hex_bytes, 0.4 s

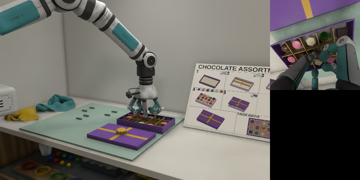R 44 357 1071, 0 100 0, 20 0 98, 21, tips 0 1 146, 26 -8 108, 16 22 108, -16 22 108, -26 -8 109. Base. Camera 401, 0 21 98, 100 1 0

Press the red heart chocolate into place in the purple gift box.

8027EE7FB800800800DB68007EE80A800800800800800800800800800800800800800800800
